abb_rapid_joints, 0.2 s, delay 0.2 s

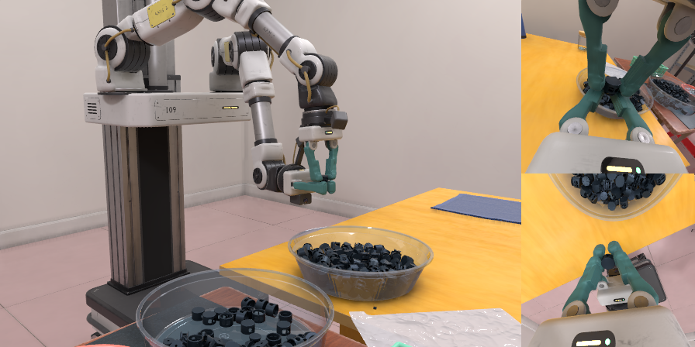R joints -19 61 -12 69 9 45 23, 593 -74 148, 13 -3 -99, -25 -97 0, 16. L joints -34 83 -4 78 20 -73 -2, 600 -76 123, 97 -25 3, -25 -97 0, 4. Torso joints 507. Camera 1110 -785 305, -68 71 -18, 72 69 0
T_ROB_R: MoveAbsJ [-19.4,60.6,-11.6,68.5,9.1,44.5,22.7], vmax, fine, tool0;
T_ROB_R: g_MoveTo 16.3;
T_ROB_L: MoveAbsJ [-33.7,83.3,-4.2,77.7,19.6,-72.8,-2.2], vmax, fine, tool0;
T_ROB_L: g_MoveTo 3.9;
Set_torso [507.1];

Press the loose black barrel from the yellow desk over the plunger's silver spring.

T_ROB_R: MoveAbsJ [-19.5,60.7,-11.6,68.5,9.1,44.4,22.7], vmax, fine, tool0;
T_ROB_R: g_MoveTo 0.0;
T_ROB_L: MoveAbsJ [-33.7,83.5,-4.2,77.7,19.6,-73.0,-2.1], vmax, fine, tool0;
T_ROB_L: g_MoveTo 23.9;
